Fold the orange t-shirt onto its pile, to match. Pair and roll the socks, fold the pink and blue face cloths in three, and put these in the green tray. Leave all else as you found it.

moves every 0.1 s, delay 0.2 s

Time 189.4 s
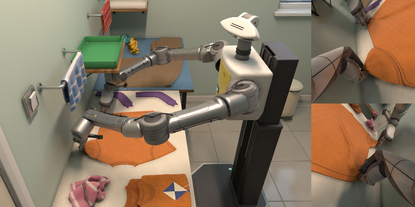C535 R431741573481598503484500401000t518545633i525561635m506561635r489557631e515680642 L409739500474596495521500402000t517457632i518440633m507452568r489454560e504666449

R500500505499496489500t500510497i499492498m500496499 Lt500492497
R501500505500498494500t500503499i499496499m500499500r500503500 Lt500492497
R502499506t499494501i500501500m500503500r500507500 Lt500492497
R502499506t498487501i500507500m500508500r500512500 Lt500492497
R501499507t498492501i501503500m500503500r500505500 Lt500492497
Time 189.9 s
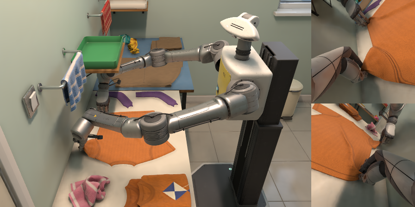C535 R430742575500600500490500401000t518545633i525561635m506561635r489558631e510679633 L409740500474596495521500402000t518457632i518440633m507452568r489454560e504666449

R501499506t499493501i500505501m500504501r500504500 Lt500492497
R501498506m500501500r500502500 Lt500492497
R501498505t499495500i500505500m500505500r500506500 Lt500492497
R502496505499500502500t500498500i500501500m500502500r500502500e502497503 Lt500492497
R503491503498499507500t499496500i500504500m500504500r500504500 Lt500492497
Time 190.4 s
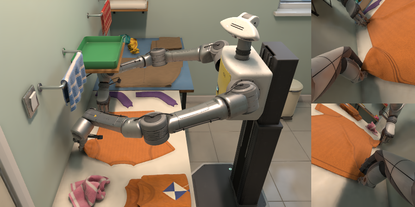C535 R430742579500600500490500401018t516534634i525568636m506568635r489568631e511678634 L409739500474596495521500402000t518457632i518440633m507452568r489454560e504666449

R505488501497498511500t500498500i500501500m500501500r500501500 Lt500492497
R505487500496498512500t499495500i500505500m500505500r500505500 Lt500492497
R504489501496499510500t499493500i500507500m500507500r500507500 Lt500492497
R503494500t499492500i500508500m500508500r500508500 Lt500492497
Lt500492497
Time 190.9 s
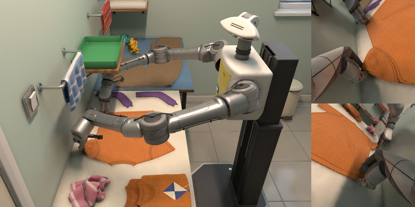C535 R431738580487599496492495400027t515529634i525572636m506572635r489573631e515678643 L409739500474596495521500402000t518457632i518440633m507452568r489454560e504666449

R501499499 Lt500492497
Lt500492497
Lt500492497
Lt500492497
R502498500 Lt500492497
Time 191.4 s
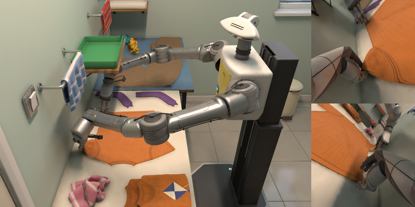C535 R431737580483598494492493401042t514521634i525580636m506580635r488581631e517678646 L409739500474596495521500402000t518457632i518440633m507452568r489454560e504666449

Lt500492497
R502498500 Lt500492497
Lt500492497
Lt500492497
Lt500492497
Rt499497501i499504501m500497498r500499500 Lt500492497
Rt498488502i497514502m499482488r500490497 Lt500492497
Rt496478501i495522501m499471469r500468477 Lt500492497
Rt496474498i494526498m500474458r500464454 Lt500492497
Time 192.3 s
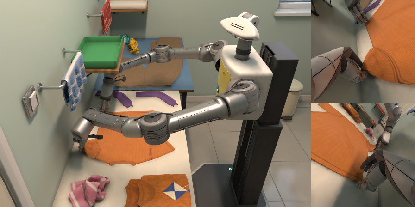C535 R431736580483598494492493401043t514521634i525581636m506579635r488581631e517678646 L409739500474596495521500402000t518457632i518440633m507452568r489454560e504666449

Rt497481497i494518497m501486464r499477449 Lt500492497
Ri498510497r500494469 Lt500492497
Ri498503499m501498492r501501485 Lt500492497
Rm500500494 Lt500492497
R501499499t500503500i499499500m500500495r501500496 Lt500492497
